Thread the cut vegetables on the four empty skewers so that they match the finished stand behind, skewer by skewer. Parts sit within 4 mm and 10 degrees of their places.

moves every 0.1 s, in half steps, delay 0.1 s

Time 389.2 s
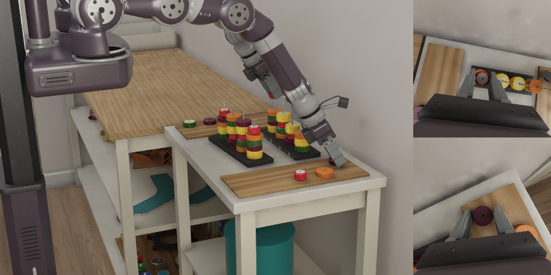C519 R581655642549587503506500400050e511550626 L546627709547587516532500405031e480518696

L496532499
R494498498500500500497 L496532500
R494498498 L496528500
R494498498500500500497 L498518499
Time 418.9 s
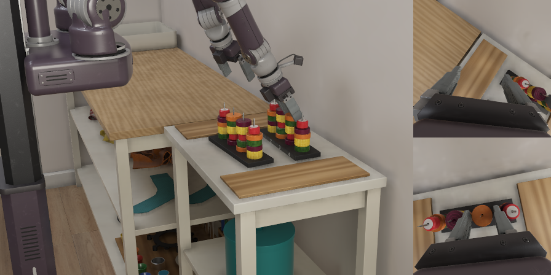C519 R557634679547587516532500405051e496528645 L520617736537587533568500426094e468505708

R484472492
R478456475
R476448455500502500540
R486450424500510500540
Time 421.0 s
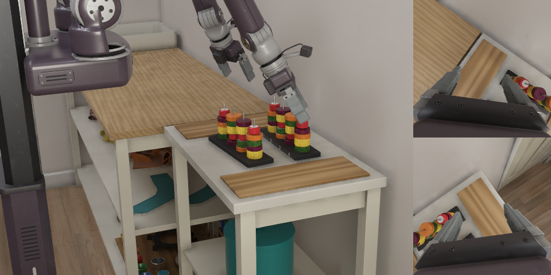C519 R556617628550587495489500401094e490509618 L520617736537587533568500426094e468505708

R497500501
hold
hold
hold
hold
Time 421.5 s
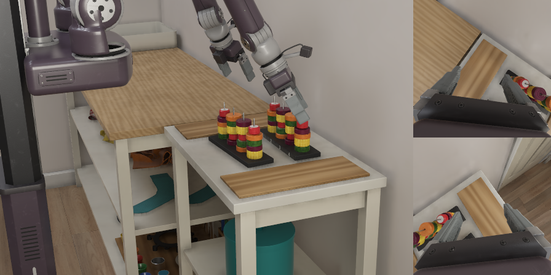C519 R556617628550587495489500401094e490509618 L520617736537587533568500426094e468505708

hold
hold
hold
hold
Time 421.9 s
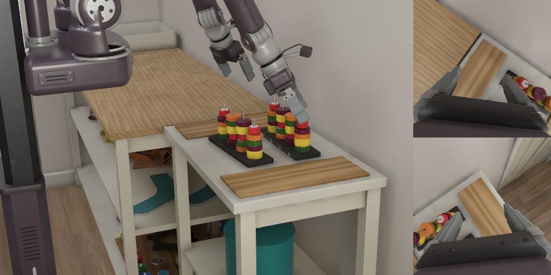C519 R556617628550587495489500401094e490509618 L520617736537587533568500426094e468505708

hold
hold
hold
hold
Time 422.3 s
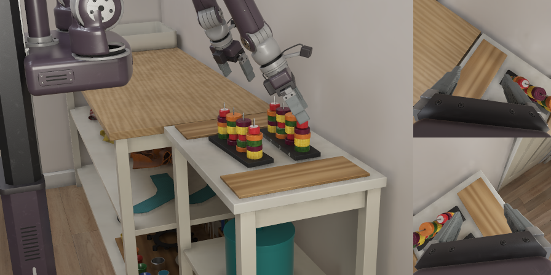C519 R556617628550587495489500401094e490509618 L520617736537587533568500426094e468505708

done
